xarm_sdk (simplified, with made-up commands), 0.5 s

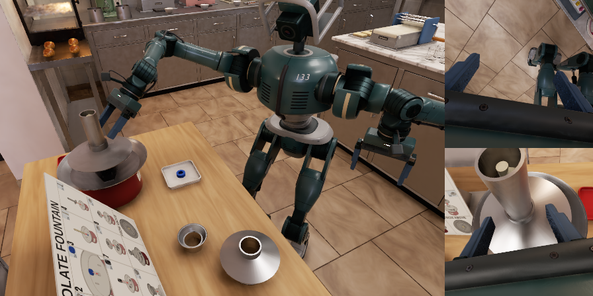R 613 -355 232, 74 -18 -65, -24 -97 0, 76. L 279 359 150, 0 0 -100, 0 -100 0, 110. Base. Camera 1003 349 668, -66 -47 -58, -56 83 -2
right.set_servo_cartesian([613.1, -354.9, 232.4, -179.7, -49.7, -13.9])
right.set_gripper_position(590)
left.set_servo_cartesian([279.1, 358.9, 150.4, 179.9, -0.2, 0.0])
left.set_gripper_position(850)
base.move(0.0, 0.0, 0.0)

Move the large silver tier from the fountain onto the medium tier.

right.set_servo_cartesian([634.5, -359.7, 214.7, -179.6, -49.7, -14.1])
left.set_servo_cartesian([279.0, 358.7, 151.0, 179.9, -0.2, 0.0])
